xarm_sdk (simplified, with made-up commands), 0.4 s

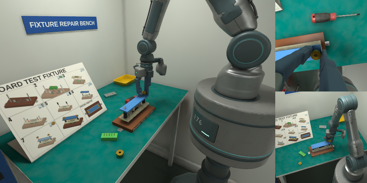R 299 -312 109, 1 0 -100, -98 -21 -1, 28. Base. Camera 589 408 483, -29 -86 -43, -95 32 0
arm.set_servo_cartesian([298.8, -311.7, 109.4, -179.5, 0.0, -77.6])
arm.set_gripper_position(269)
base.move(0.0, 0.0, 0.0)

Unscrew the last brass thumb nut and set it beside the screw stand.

arm.set_servo_cartesian([297.4, -311.6, 109.2, -179.9, -0.4, -67.8])
arm.set_gripper_position(411)
